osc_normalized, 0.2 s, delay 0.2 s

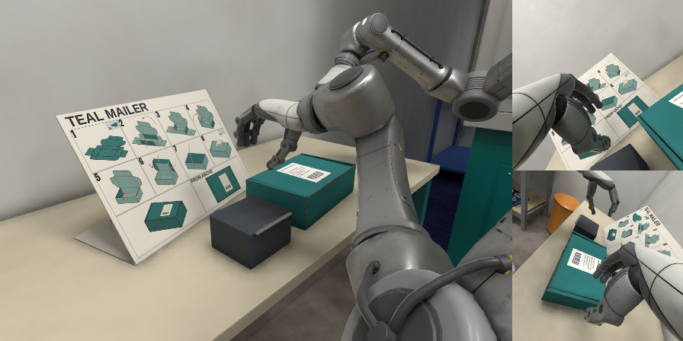R 594 -240 185, -4 1 -100, 28 96 0, 55, tips 13 15 134, 25 86 135, 7 87 135, -11 87 131. L 600 89 184, 51 -7 -86, -85 13 -52, 51, tips 13 -17 134, 25 -85 135, 6 -85 135, -12 -85 131. Base. Camera 252 580 372, 56 -75 -36, -81 -59 -1

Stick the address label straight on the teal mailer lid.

[-0.033, -0.026, 0.021, 0.004, -0.012, -0.139, -0.16, -0.001, -0.007, 0.000, 0.000, 0.008, 0.000, 0.000, 0.001, 0.000, 0.000, 0.008, 0.000, -0.045, 0.050, 0.032, 0.013, 0.041, -0.051, -0.10, -0.001, 0.007, -0.006, 0.000, -0.008, 0.000, -0.001, -0.010, 0.000, 0.000, -0.007, 0.000, 0.000, 0.000, 0.000]
